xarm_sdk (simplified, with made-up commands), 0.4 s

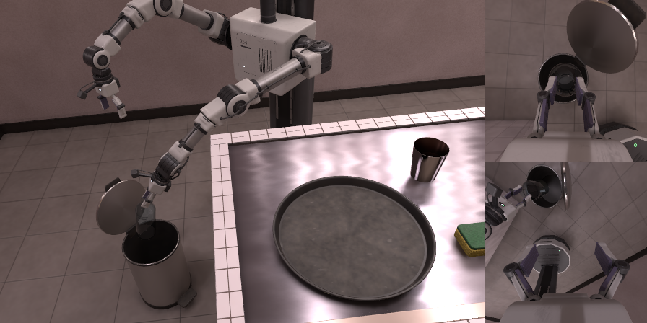R 680 -249 893, 0 0 -100, 0 -100 0, 96. L 758 -71 601, 37 -45 -81, -71 -70 6, 33. Camera 1275 937 1643, -56 -52 -64, -64 76 -6
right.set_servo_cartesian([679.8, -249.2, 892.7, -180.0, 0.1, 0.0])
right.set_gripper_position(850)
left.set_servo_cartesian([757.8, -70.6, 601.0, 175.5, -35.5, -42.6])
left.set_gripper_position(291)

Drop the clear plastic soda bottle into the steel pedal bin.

right.set_servo_cartesian([679.5, -249.0, 855.0, -180.0, 0.1, 0.0])
left.set_servo_cartesian([757.4, -70.5, 564.1, 175.5, -35.5, -42.6])
left.set_gripper_position(262)
